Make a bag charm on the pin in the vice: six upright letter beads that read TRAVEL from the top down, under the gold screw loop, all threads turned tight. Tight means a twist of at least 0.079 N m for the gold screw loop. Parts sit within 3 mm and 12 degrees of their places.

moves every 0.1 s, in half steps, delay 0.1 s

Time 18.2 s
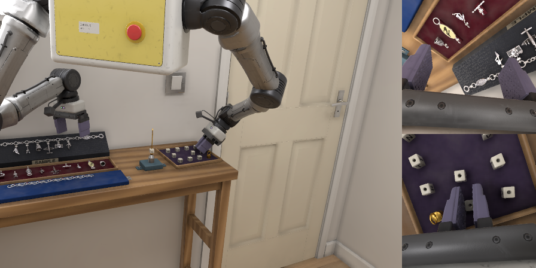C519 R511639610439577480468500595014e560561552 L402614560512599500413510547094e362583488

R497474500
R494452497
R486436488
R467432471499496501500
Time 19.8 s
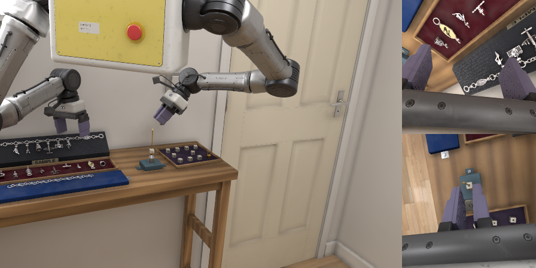C519 R470601574443577471455500589014e570551552 L402614560512599500413510547094e362583488

R474502475
R488500490
hold
hold
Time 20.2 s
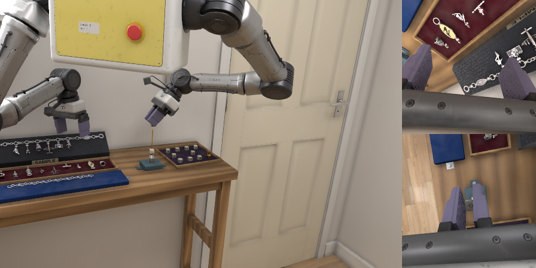C519 R465601570443577470454500589014e566554553 L402614560512599500413510547094e362583488

hold
R501506501
R503514500
R501520499
R500524500
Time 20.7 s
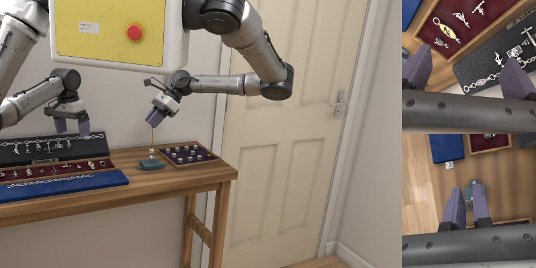C519 R465603570443577470454500589014e566554553 L402614560512599500413510547094e362583488

R500538500
R500552500
R500564500
R500566500
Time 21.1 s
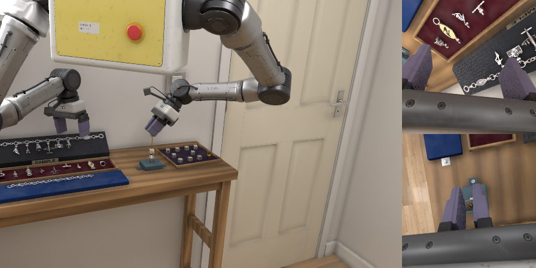C519 R465614570443577470454500589014e563559551 L402614560512599500413510547094e362583488

R500554500
R500536500500500500510
R501518501
hold
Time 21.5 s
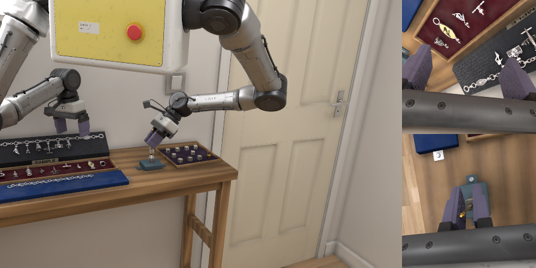C519 R465623570443576470454500589014e561562549 L402614560512599500413510547094e362583488

hold
hold
hold
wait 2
R500488500
